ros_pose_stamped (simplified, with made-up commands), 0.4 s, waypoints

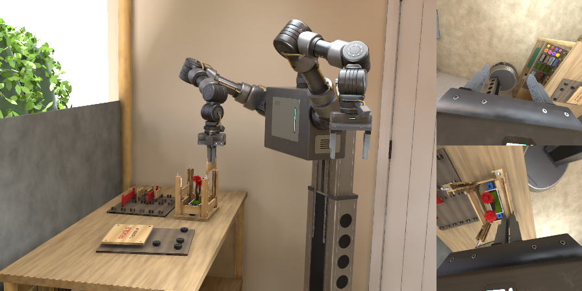R 395 -144 233, 0 0 -100, -80 60 0, 5. L 280 610 383, -1 0 -100, 89 -46 -1, 80. Base. Camera 1182 1769 618, -39 -91 -15, -92 39 2
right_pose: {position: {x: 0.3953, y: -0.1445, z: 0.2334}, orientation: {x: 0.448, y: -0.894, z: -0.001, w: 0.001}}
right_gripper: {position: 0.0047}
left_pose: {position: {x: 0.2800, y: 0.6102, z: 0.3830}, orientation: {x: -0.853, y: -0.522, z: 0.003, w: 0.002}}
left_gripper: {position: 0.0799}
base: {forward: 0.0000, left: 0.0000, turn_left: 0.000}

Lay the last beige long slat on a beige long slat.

right_pose: {position: {x: 0.3958, y: -0.1462, z: 0.1782}, orientation: {x: 0.448, y: -0.894, z: -0.002, w: -0.003}}
right_gripper: {position: 0.0000}
left_pose: {position: {x: 0.2799, y: 0.6106, z: 0.3828}, orientation: {x: -0.853, y: -0.522, z: 0.003, w: 0.001}}
